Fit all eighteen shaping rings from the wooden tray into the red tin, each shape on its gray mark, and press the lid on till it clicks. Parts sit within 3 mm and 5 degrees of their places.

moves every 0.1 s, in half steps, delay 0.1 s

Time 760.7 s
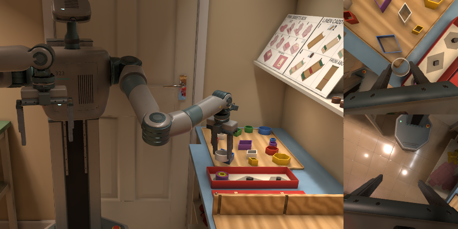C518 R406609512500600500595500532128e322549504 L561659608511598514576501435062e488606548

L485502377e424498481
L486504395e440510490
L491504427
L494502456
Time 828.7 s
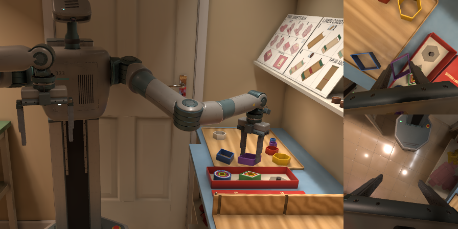C518 R406609512500600500595500532128e322549504 L591660601501600501572500431062e518597561

L482502394498522501500
L486502425498516501500
L491500454500510500500
L495498478
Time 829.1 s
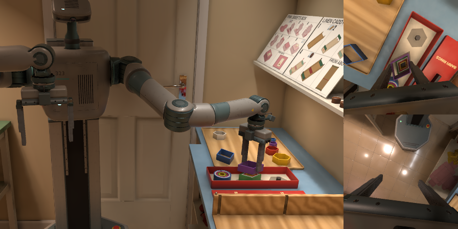C518 R406609512500600500595500532128e322549504 L588660584500600500564500423062e509595555

hold
hold
hold
L499498503
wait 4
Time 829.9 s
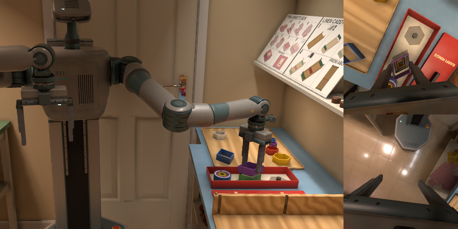C518 R406609512500600500595500532128e322549504 L588661583500600500563500422062e508595554

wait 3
L498502501
L499508503
L499518503
L499526503
L498534501
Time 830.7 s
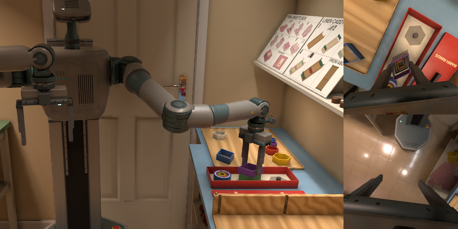C518 R406609512500600500595500532128e322549504 L588663583500600501563500422062e508596554

L498538501
L498534501
L498526501
L498514501
